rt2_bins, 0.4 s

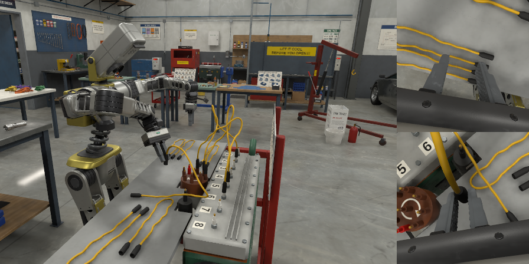R 405 -143 169, 49 -25 -83, -45 -89 0, 16. L 363 360 194, 0 -1 -100, 11 -99 1, 40. Base. Camera 830 -1159 610, -26 92 -28, 96 27 2

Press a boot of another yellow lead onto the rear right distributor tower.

0 153 174 124 122 116 184 254 128 128 128 128 128 128 163 128 128 128
